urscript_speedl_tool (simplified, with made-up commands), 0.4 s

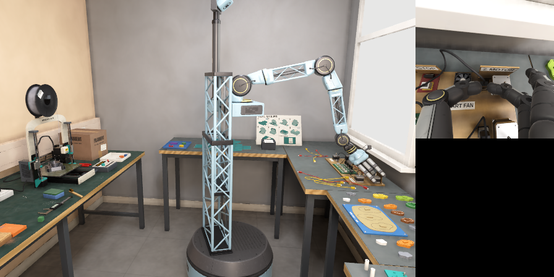R 1010 584 1661, 65 74 -21, -19 -10 -98, 9, tips 0 -18 159, 30 95 176, 0 14 161, -30 94 176. Base. Camera 635, 0 21 98, 100 0 0

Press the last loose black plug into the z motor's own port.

speedl(in_tool([-0.005, 0.003, 0.003, 0.00, 0.00, 0.00]), a=5)
rq_move(255)
set_thumb([0.000, 0.000, 0.000])
set_index([0.000, 0.000, 0.000])
set_middle([0.000, 0.000, 0.000])
set_ring([0.000, 0.000, 0.000])
set_base([0.000, 0.000, 0.000])
